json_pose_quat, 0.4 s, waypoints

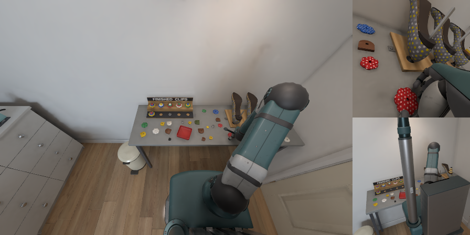R 462 -247 7, 10 10 -99, 70 -71 0, 34, tips 16 13 110, 16 80 110, 7 44 74. Base. Camera 15 174 802, 61 1 -79, 1 -100 0
{"arm": {"position": [0.462, -0.247, 0.007], "rotation": [0.028, -0.922, -0.379, -0.068], "gripper": 0.034, "thumb": [0.016, 0.013, 0.110], "index": [0.016, 0.080, 0.110], "middle": [0.007, 0.044, 0.074]}, "base": [0.000, 0.000, 0.000]}

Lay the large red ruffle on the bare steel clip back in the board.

{"arm": {"position": [0.463, -0.247, -0.001], "rotation": [0.027, -0.922, -0.379, -0.068], "thumb": [0.016, 0.013, 0.109], "index": [0.015, 0.081, 0.111]}}
